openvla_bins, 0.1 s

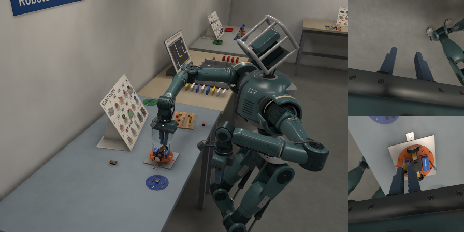R -49 126 1531, -4 88 48, -94 -20 28, 9. L 179 240 1245, -3 88 48, 44 -42 79, 37. Base. Camera 1819, 4 -88 -48

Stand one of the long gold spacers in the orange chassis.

129 129 128 128 128 128 0 128 128 128 128 128 128 86 128 128 128
